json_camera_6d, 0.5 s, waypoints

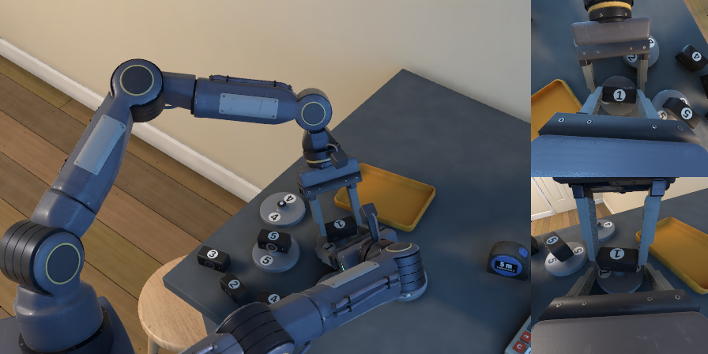R 147 122 1669, -36 -13 93, 87 -41 28, 89. L 138 87 1649, 24 93 27, -95 28 -14, 59. Camera 2162, -11 -70 -70
{"right": {"position": [0.147, 0.122, 1.669], "rotation": [-0.342, -0.903, -0.260, 0.870, -0.408, 0.277], "gripper": 0.089}, "left": {"position": [0.138, 0.087, 1.649], "rotation": [0.205, 0.219, -0.954, -0.949, 0.284, -0.139], "gripper": 0.059}}

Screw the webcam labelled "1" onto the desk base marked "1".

{"right": {"position": [0.148, 0.122, 1.668], "rotation": [-0.343, -0.903, -0.258, 0.871, -0.409, 0.274], "gripper": 0.073}, "left": {"position": [0.140, 0.089, 1.649], "rotation": [-0.450, 0.225, -0.864, -0.883, -0.257, 0.392], "gripper": 0.047}}
